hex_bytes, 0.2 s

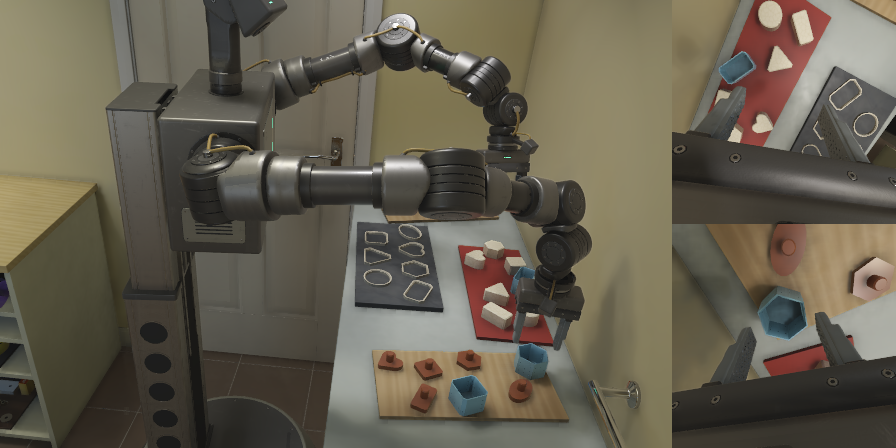R 422 700 848, -1 100 0, -98 -1 21, 65. L 396 556 1138, 5 95 -30, -98 -1 -18, 79. Base. Camera 1647, 2 48 88, 100 -5 0

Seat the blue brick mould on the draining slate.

7CD7D383F8008008006907BE6BD9F08DC874562482800800800
